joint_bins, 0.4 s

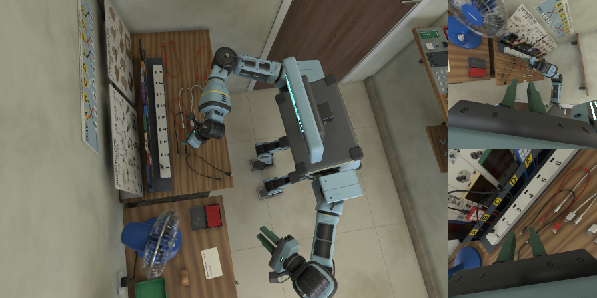R joints 129 25 -92 100 65 -92 -62, 598 -111 139, 51 -17 -84, -63 -75 -22, 28. L joints 108 65 -15 99 121 -99 -140, 430 344 430, 39 -75 -53, -35 -66 67, 22. Torso joints 356. Base. Camera 669 304 1436, -17 -25 -95, -97 22 11

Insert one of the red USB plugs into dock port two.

106 158 156 113 188 134 159 65 128 128 128 128 128 128 128 51 128 128 128 128
